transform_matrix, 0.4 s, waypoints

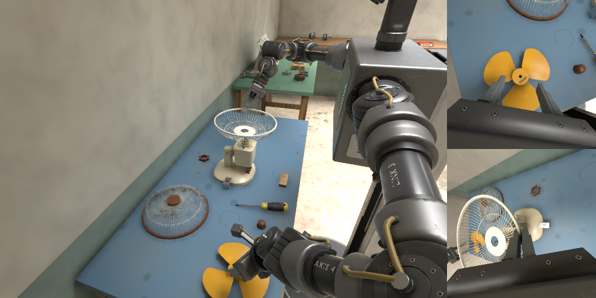R 497 -182 269, 35 47 -81, 23 -88 -41, 6. L 318 422 91, 46 -24 -86, -47 -88 0, 64. Base. Camera 206 800 728, 32 -78 -55, -93 -36 -3
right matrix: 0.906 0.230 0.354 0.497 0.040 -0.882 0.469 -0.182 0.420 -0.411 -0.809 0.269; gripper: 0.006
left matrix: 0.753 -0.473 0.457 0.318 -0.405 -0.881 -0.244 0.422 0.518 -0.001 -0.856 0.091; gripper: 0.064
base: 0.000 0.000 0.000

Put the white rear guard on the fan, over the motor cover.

right matrix: 0.906 0.231 0.354 0.496 0.039 -0.879 0.475 -0.184 0.421 -0.417 -0.806 0.238; gripper: 0.000
left matrix: 0.753 -0.473 0.457 0.317 -0.406 -0.881 -0.244 0.421 0.518 -0.002 -0.855 0.092
